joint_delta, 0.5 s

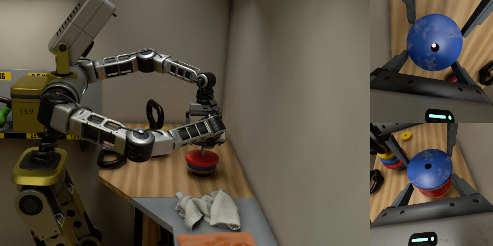R joints 76 26 -73 63 -60 66 -65, 565 -22 152, -1 79 -61, 100 2 0, 97. L joints 103 12 -110 58 -64 78 -48, 564 58 156, 0 -13 -99, -100 -2 0, 109. Torso joints 427. Base. Camera 330 -1621 813, 9 94 -34, 100 -7 6

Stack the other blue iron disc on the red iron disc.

R456485491485502461459496 L470501477516505435503484 B500500500
